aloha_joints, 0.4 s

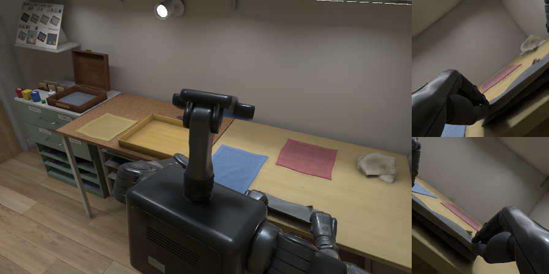R joints 49 76 -87 131 -55 -45 116, 447 -215 802, 68 24 -70, 65 24 72, 0, tips 15 41 125, 21 51 126, 4 47 126, -13 47 122, -28 49 109. L joints 69 15 -110 121 -29 -106 99, 433 -32 800, 71 -7 -70, -70 8 -71, 0, tips 15 -43 124, 21 -51 126, 4 -48 126, -12 -47 122, -28 -49 109. Torso joints 199. Base. Camera -337 -272 1602, 71 46 -54, 54 -84 -1
[1.196, 0.253, -1.915, 2.104, -0.504, -1.857, 1.721, 0.00, 0.015, -0.043, 0.124, 0.021, -0.051, 0.126, 0.004, -0.048, 0.126, -0.012, -0.047, 0.122, -0.028, -0.049, 0.109, 0.853, 1.321, -1.511, 2.281, -0.956, -0.788, 2.030, 0.00, 0.015, 0.041, 0.125, 0.021, 0.051, 0.126, 0.004, 0.047, 0.126, -0.013, 0.047, 0.122, -0.028, 0.049, 0.109, 0.199, 0.000, 0.000, 0.000]

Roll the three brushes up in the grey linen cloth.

[1.145, 0.256, -1.917, 2.075, -0.579, -1.843, 1.708, 0.00, 0.016, -0.052, 0.121, 0.021, -0.045, 0.124, 0.004, -0.044, 0.124, -0.012, -0.048, 0.122, -0.028, -0.049, 0.109, 0.821, 1.305, -1.522, 2.252, -1.039, -0.812, 2.080, 0.00, 0.017, 0.060, 0.117, 0.020, 0.039, 0.121, 0.005, 0.042, 0.123, -0.013, 0.047, 0.122, -0.028, 0.049, 0.109, 0.200, 0.000, 0.000, 0.000]
